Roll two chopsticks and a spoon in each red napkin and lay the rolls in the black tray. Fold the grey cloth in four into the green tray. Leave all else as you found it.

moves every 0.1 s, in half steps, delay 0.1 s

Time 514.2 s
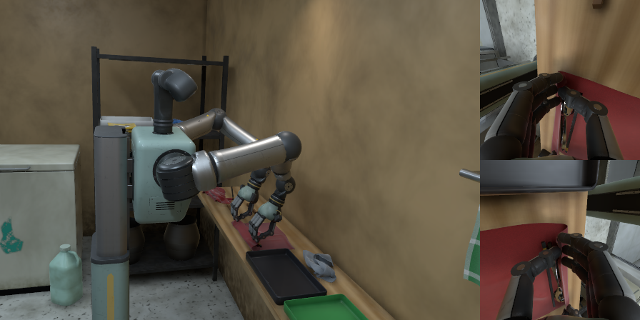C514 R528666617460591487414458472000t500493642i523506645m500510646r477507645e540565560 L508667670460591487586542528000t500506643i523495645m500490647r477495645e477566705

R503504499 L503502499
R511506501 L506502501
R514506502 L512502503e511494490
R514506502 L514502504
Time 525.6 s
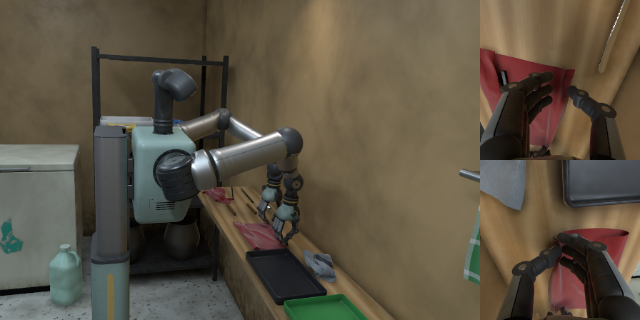C514 R555668621494600497405493470000t500494643i523505645m500510647r477505645e540561557 L543669674495600498595505531026t500522645i523479646m500479647r477479647e484565700

Lt500510500i500490500m500490500r500490500
L499500497
hold
hold
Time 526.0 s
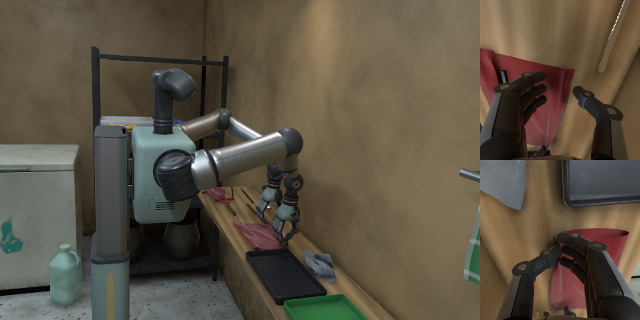C514 R555668621494600497405493470000t500494643i523505645m500510647r477505645e540561557 L543669674495600498595505531044t500531645i523470647m500470647r477470647e484565699

L498502499
L498512499t500501500
L498522499
L499520497
L499512497
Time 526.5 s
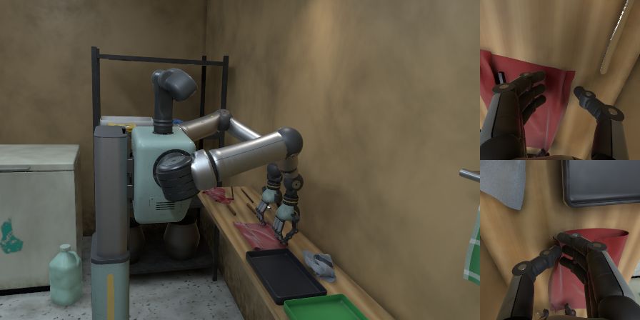C514 R555668621494600497405493470000t500494643i523505645m500510647r477505645e540561557 L543672674495600498595505531046t500532645i523469647m500469647r477469647e484567699

L499508497
hold
hold
L496506498
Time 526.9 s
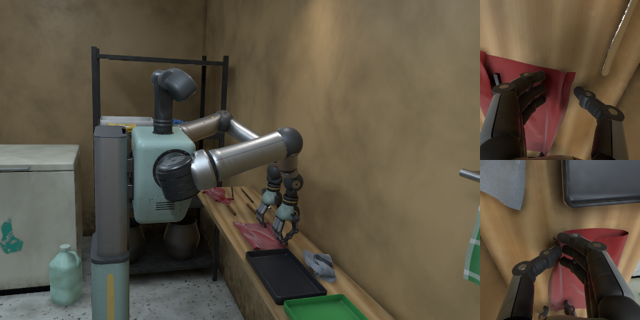C514 R555667620494600498405493470000t500494643i523505645m500510647r477505645e540561557 L543673674496600498595505531045t500532645i523469647m500469647r477469647e484567699

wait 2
Lt500501500
Lt500499500i500502500m500502500r500502500
Lt500498500i500501500
L496506498t500494499i500503499m500503499r500503499
L495506497t500491498i500504499m500504499r500505499
L493506497t500493499r500503500
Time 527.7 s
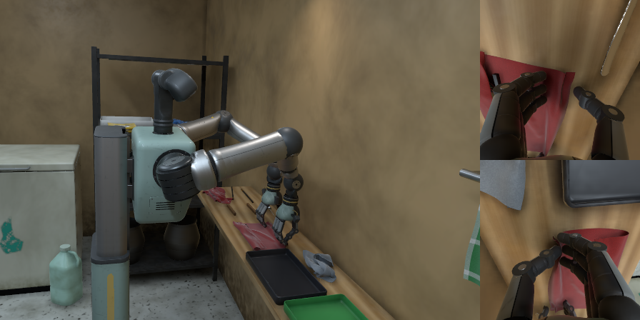C514 R555668620494600497405493470000t500494643i523505645m500510647r477505645e540561557 L543673674496600498595504531042t500530644i523471646m500471646r477472646e484567700

L491506496t500492499i500504500m500504500r500504500
L491504496t500496500r500502500
L490504498t500494499i500504500m500504500r500504499
L490504498t500497500
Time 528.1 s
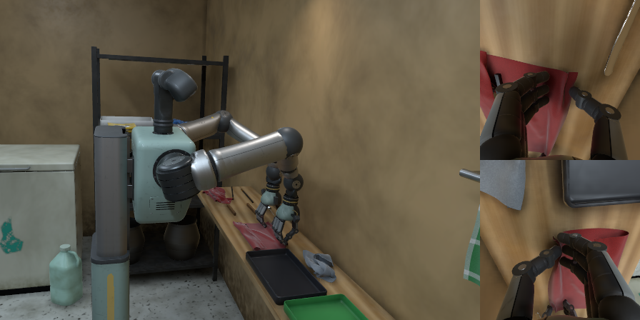C514 R555667620494600497405493470000t500494643i523505645m500510647r477505645e540561557 L542673674496600498595505531030t500523643i523476646m500476646r477476646e484567700

L490504498t500494499i500504499m500504499r500504499
L489504495t500494500i500503500r500504500
L489504495t500495499i500503500m500503500
L490502498t500495499i500503500m500503500r500503500
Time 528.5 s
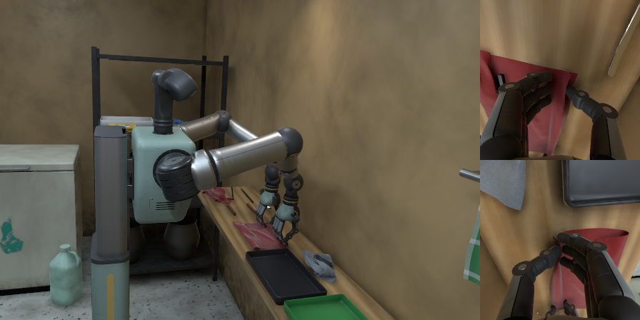C514 R555667620494600497405493470000t500494643i523505645m500510647r477505645e540561557 L541673673496600498595505531021t500518643i523480645m500480645r477481645e483567701

L490502498i500503500m500503500r500503500
L491502496t500496500i500503500m500503500r500503500
L491502496t500497500m500503500r500503500
L493502497t500497500i500502500m500503500r500503500
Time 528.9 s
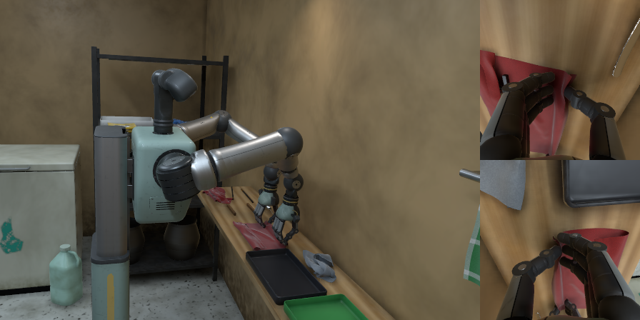C514 R555667621494600497405493470000t500494643i523505645m500510647r477505645e540561557 L539673673495600498595505531014t500514642i523484645m500483645r477484645e482567701

L493502497t500497500i500502500m500503500r500503500
L493502497
L495502497t500497500i500502501m500502500r500502500
L495502497m500502500r500502500
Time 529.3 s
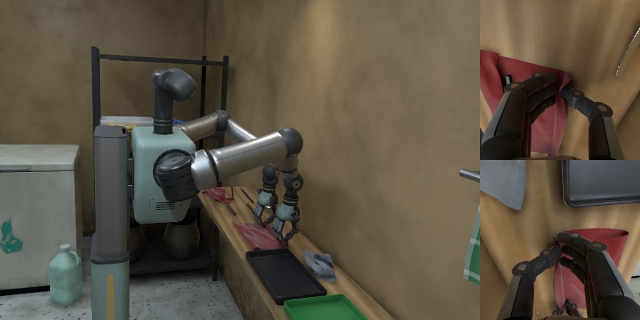C514 R555667621494600497405493470000t500494643i523505645m500510647r477505645e540561557 L538673672495600498595505531007t500511642i523487645m500487645r477487645e482567702

Lt500497499i500502500m500502500r500502500
Li500502500m500502500r500502500
Lt500497500m500502500r500502500
Lt500498500m500502500
Lt500498500i500501500r500502500
Lt500498500i500502500m500502500r500502500
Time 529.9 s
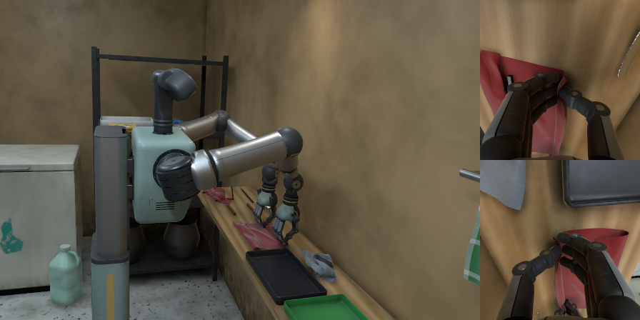C514 R555667620494600497405493470000t500494643i523505645m500510647r477505645e540561557 L538673672495600498595505531000t500507642i523490645m500489645r477490645e482567702

Lm500502500
Lt500498500m500503500r500502500
Li500501500
Lt500497499i500501500
Li500502500m500504499r500502500
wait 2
L496496498t500496499
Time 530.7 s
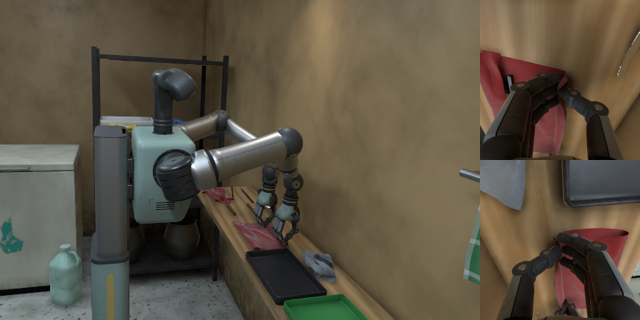C514 R555667620494600497405493470000t500494643i523505645m500510647r477505645e540561557 L538673672495600498595505531000t500507642i523493645m500490646r477494645e481567702

L496490498
L497486496i500501500m500505499
L495482496r500501500e496484498
L495484497
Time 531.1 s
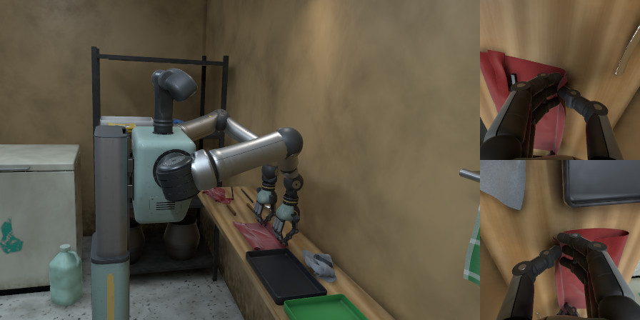C514 R555668621494600497405493470000t500494643i523505645m500510647r477505645e540561557 L537671672495600498595505531000t500506643i523494645m500489646r477494645e481566702

L496488498t500496498i500501500m500506498
L497492496
hold
Ri500499500
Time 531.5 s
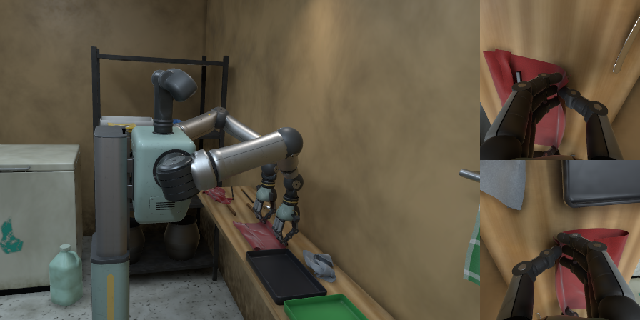C514 R555667621494600497405493470000t500494643i523505645m500510647r477505645e540561557 L537668672495600498595505531000t500506643i523495645m500489646r477495645e480564702

hold
Rr500499500
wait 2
R490488498m500493498e495482496 L490488498
R478476494502500496500 L480476495501500498500
R471468491503500495500 L470468493502500496500
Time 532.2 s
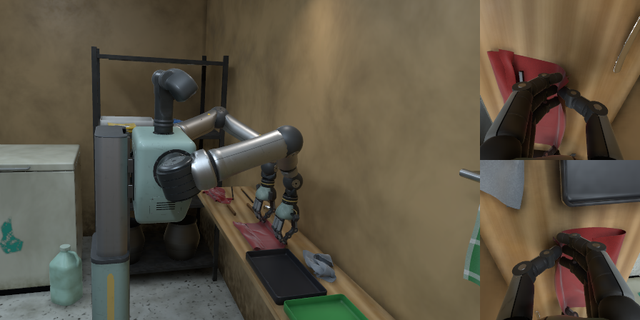C514 R554666620494600498405494469000t500494643i523504645m500510647r477504645e540560557 L536666672495600498595505531000t500506643i523495645m500489646r477495645e479563703

R468468489502500496500t500505498 L464466492
R461470488502500496500 L460470490502500496500
R455474488502500496500 L456474490502500496500
R449478487502500496500 L449478487502500496500
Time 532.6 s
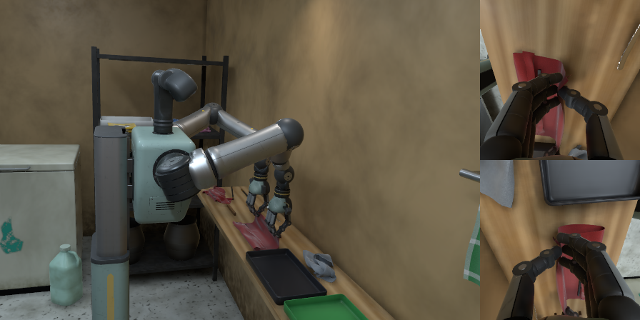C514 R546659618498600499405498469000t500494643i523504645m500510647r477504645e540554552 L528660670498600499595502531000t500506643i523495645m500489646r477495645e472560706

R446484488502500496500 L444486487502500496500
R447496486501500494500 L446496488502500496500e463496518
R447508486501500494500 L449506487501500494500e466500515
R449514487503500495500 L452514489501500494500
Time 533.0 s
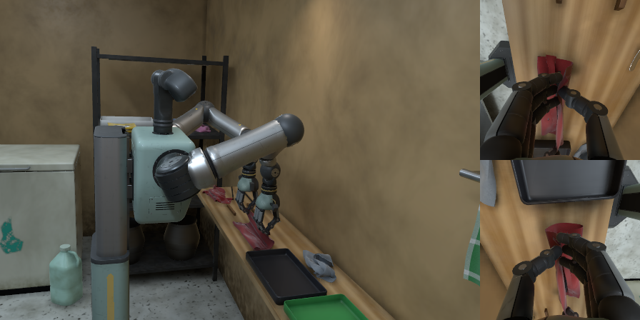C514 R533657616503600501405503469000t500494643i523504645m500511647r477504645e539550549 L515657667503600501595497531000t500506643i523495645m500489646r477495645e461559712

R452518489503500495500 L451520490503500495500
R459522489503500495500 L458522491503500495500
R463524489502500496500 L467524491503500495500
R469526490502500496500 L472526493
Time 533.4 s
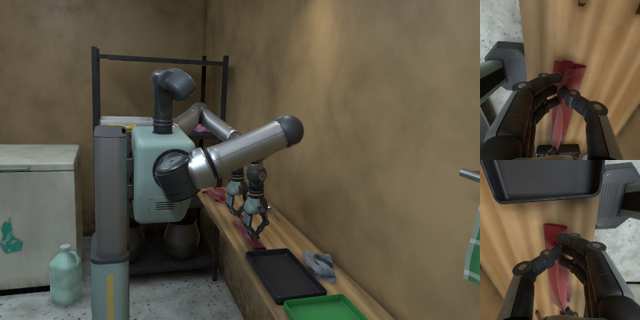C514 R525660614506600502405507470000t500494643i523504645m500511647r477504645e539551550 L507661666507600502595493531000t500506643i523495645m500489646r477495645e457562714

R477526492e495506515 L477526493501500498500
R481524493e495506515 L481524493
R485520495e499510511 L485520495
R487520494e501510507 L489518495
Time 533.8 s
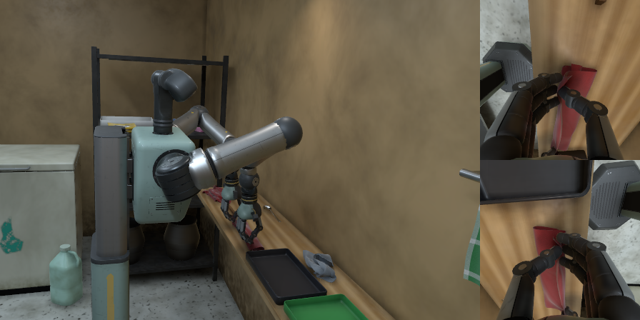C514 R520665613508600503405508470000t500494643i523504645m500511647r477504645e539553553 L502666665508600503595492531000t500506643i523495645m500489646r477495645e456565716

R492516494501500498500e502510505 L493516497
R495508496
L497502496
L499502497
